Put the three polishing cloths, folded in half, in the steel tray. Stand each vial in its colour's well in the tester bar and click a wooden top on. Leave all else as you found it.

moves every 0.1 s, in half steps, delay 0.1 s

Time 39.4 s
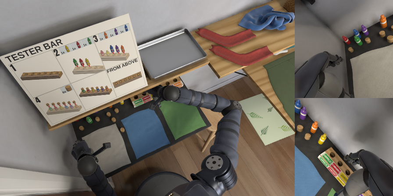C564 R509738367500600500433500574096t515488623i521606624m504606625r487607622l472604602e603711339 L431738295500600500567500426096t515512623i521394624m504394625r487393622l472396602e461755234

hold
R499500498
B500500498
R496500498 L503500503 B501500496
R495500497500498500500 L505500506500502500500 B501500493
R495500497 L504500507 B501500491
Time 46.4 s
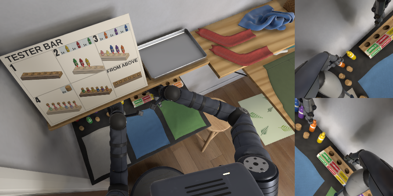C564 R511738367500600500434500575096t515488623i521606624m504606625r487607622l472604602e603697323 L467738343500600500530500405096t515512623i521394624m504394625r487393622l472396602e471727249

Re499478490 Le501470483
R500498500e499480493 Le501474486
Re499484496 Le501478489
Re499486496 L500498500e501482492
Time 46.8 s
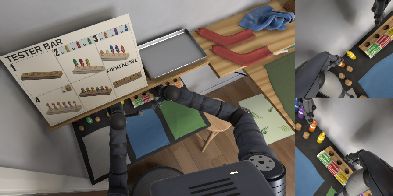C564 R511738367500600500434500575096t515488623i521606624m504606625r487607622l472604602e603692321 L467738343500600500530500405096t515512623i521394624m504394625r487393622l472396602e471721246

Re499490496 Le500486494
hold
Re499494498 Le499492496
hold
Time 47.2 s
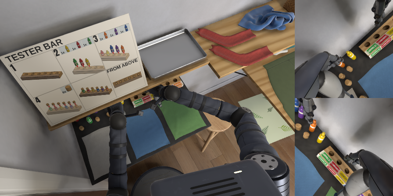C564 R511738367500600500434500575096t515488623i521606624m504606625r487607622l472604602e602691321 L467738343500600500530500405096t515512623i521394624m504394625r487393622l472396602e471719245

hold
hold
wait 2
Li499500500m500510500r500504501
Li497500500m500534493r500524499l501512505
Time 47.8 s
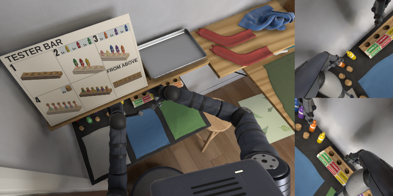C564 R511738367500600500434500575096t515488623i521606624m504606625r487607622l472604602e602690321 L467738343500600500530500405096t515512623i521394624m504394625r487393622l472396602e471718245

Li495500500m501554471r501557481l504543504
Li495500500m502547457r502558455l507562480
Lm501525463r503535451l505548456
Lm501507481r501510470l502520458
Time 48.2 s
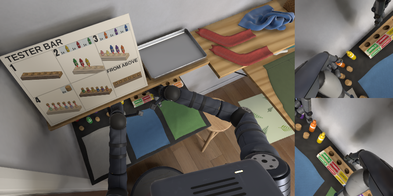C564 R511738367500600500434500575096t515488623i521606624m504606625r487607622l472604602e602690321 L467738343500600500530500405073t515512623i516395624m505453589r489457589l478454594e471718245

Lm501502493l500501479
Lm500500495r500500494l501500494
Lm500500496r500499496l501500498
Ri499500500m500495500r500499500 Lr500499497l501500498
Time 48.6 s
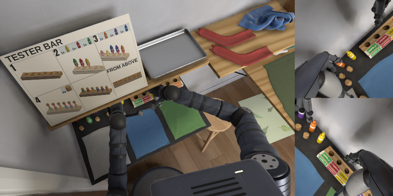C564 R511738367500600500434500575096t515488623i521606624m504606625r487607622l472604602e602690321 L467738343500600500530500405072t515512623i515395624m506457577r490461569l478462562e471718245

Ri497500500m500471496r500482501l500495503
Ri495500500m501447477r501452490l503467506 Ll500499499
Rm502449460r502439461l507440489
Ri497500500m502471456r502458450l507444459
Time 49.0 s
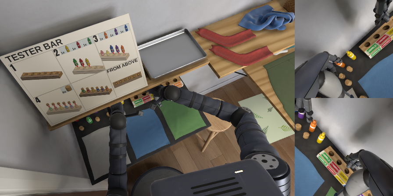C564 R511738367500600500434500575086t515488623i518605624m504573619r488582621l473592608e602690321 L467738343500600500530500405072t515512623i515395624m506456574r490460567l479462560e471718245

Rl502473455
Rm500499490r501498482l501496474
Rm500499497l500501491
Rr500500495l500500496
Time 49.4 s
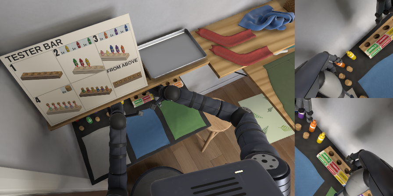C564 R511738367500600500434500575072t515488623i515605624m506544575r490540571l478539564e602690321 L467738343500600500530500405072t515512623i515395624m506456574r490460566l479461560e471718245

R503500497t500505501i500491501l500501497 L502500496t500495502i500511502
R519502492501498504500t500512501i500484501 L507508481502498496500t500488502i500517502e489504478
R538504484501498510500t500513501i500485501 L515516464502494493500t500489501i500515501e477506457
R558506475502498514500t500513500i500487500 L524522448504492492500t500488500i500511500e471506441
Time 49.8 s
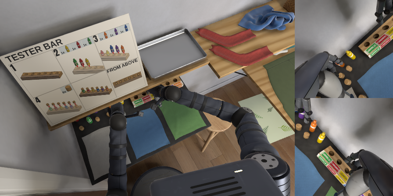C564 R512738367499600500433499575060t515494624i515595625m506543574r490540566l478539560e605690320 L468739341501600500530500405061t515507625i515405626m506456574r490460566l479461560e470719243

R569506471501496517500t500512500i500487500 L531530437504490489500t500491500i500511500e467506429
R573510472503494519500t500513500i500488500 L530538439504490489500t500489500i500511500e461502428
R568506472504492520500t500512500i500495500 L516548435504492492500t500489500i500510500e453496432
R482488484502500496500t500510500i500495500 L488492486503500497500t500491500i500505500 B500500500
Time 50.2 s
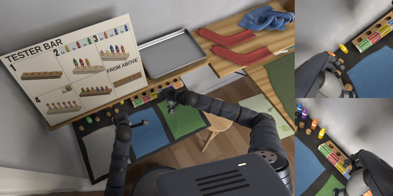C564 R530742362484599501432488572033t515512624i515577625m506543574r490540566l478539560e628686308 L476745333507600502536500407036t515491625i515422626m506456574r490460566l479461560e464720231

R449488498t500501500i500496500l501500499 Lt500491500i500503500
Rt500500499i500494500m500500497r500500498l501500498 Lt500499499i500505499r500500499l500500499
Rt500501500i500494500r500500497l500500497 Lt500499499i500506499m500500497r500500497l500500497
Rt500503500m500500497r500500497 Lt500499499l501500497
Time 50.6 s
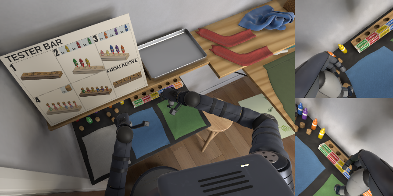C564 R527741362487599501432490573026t515517624i515572625m506543573r490540565l479539559e622688311 L477744332509600504536500407025t515482625i515427625m506457574r490460566l479461560e465720230

Rt500504500i500498499m500500497r500501497l500500498 L489498493502500499500t500498500m500500497r500500497
Rt500504500l501501498 Lt500498500m500500497r500499497l500499498e514502498
Rm500501498 Ll500499498e523502496
Lt500499500e523502494
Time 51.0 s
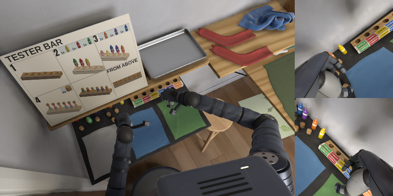C564 R526741362488599501432490573019t515521624i515568624m506543569r490541561l479540556e622688311 L477744332509599504536501407022t515481624i515431625m506457569r490459562l479460556e467720230

Rr500500499 L495500491t500499500
Lt500499500
Lt500499500
hold
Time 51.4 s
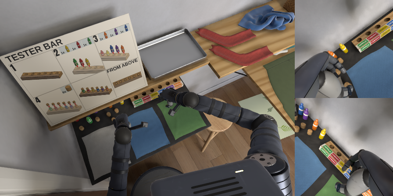C564 R526740361488599502432490573019t515522624i515568624m506544568r490541561l479540555e622688311 L476744331509599504536501407021t516480624i515431625m506457569r490459561l479460555e469720230

Rt500498500i500505501m500500503r500500503l500499502 Li500496501m500500503r500500502l500500502
B500500496
Lr500500502 B500500489
Rm500500504r500500502l500500502 Lm500500502r500500502l500500502 B500500479
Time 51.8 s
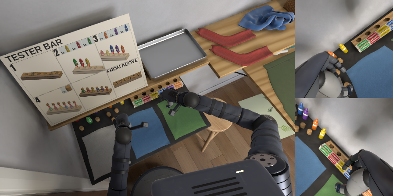C564 R527740361488599502433490573023t515521624i515573625m506544571r490541563l479540557e622688311 L476744331509599504535501407023t516480624i515428626m506457571r490459563l478460557e469720230

Rr500500502 L501500502m500500502r500500502 B500500469
R503500500r500500502l500500502 Lm500500502r500500502 B500500460
Rm500500501 Lm500500502l501501501 B500500453
Lr500501501 B500500446
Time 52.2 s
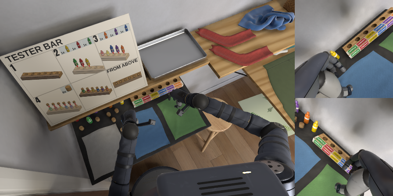C564 R543740361488599503442491581023t515520624i515573625m506544574r490541565l478539559e632688299 L490744338510599503524501403022t516480624i515427626m506457574r490459565l478460559e470720238

R502500499 B500500439
B500500434
B500500429
R502498499 L503498500 B500500425
